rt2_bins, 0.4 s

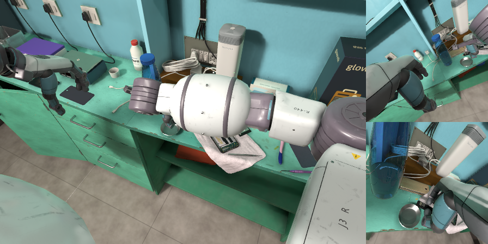R 702 66 66, 3 0 -100, 90 -43 3, 5, tips 24 39 133, 27 74 135, 9 55 81. L 558 340 237, 0 0 -100, -100 0 0, 81, tips 21 -7 153, 30 -109 155, 6 -109 154. Camera 235 -148 671, 59 25 -77, 34 -94 -5

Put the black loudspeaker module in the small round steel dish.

0 122 152 112 128 128 128 255 128 128 128 128 128 128 128 128 128 128 128 128 128 128 128 82 128 128 128 128 128 128 128 128 128
